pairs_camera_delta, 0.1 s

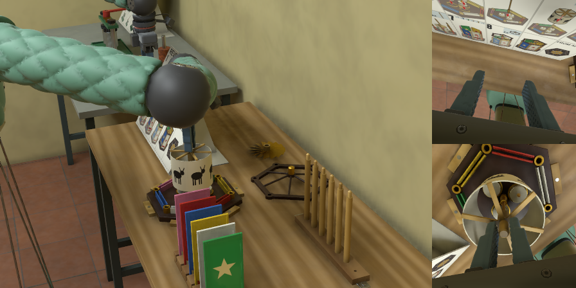R -69 3 1748, 5 90 42, -26 42 -87, 17. L -207 -231 2021, 4 90 43, 33 39 -86, 50. Base. Camera 920, -4 -90 -43

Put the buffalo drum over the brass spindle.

R: position x=+0 y=+0 z=+0 rotation rx=+0.1 ry=+0.0 rz=+0.1 grip=+10 | L: position x=+0 y=+0 z=+0 rotation rx=+0.1 ry=+0.0 rz=+0.0 | base forward=+0 left=+0 turn_left=+0.0
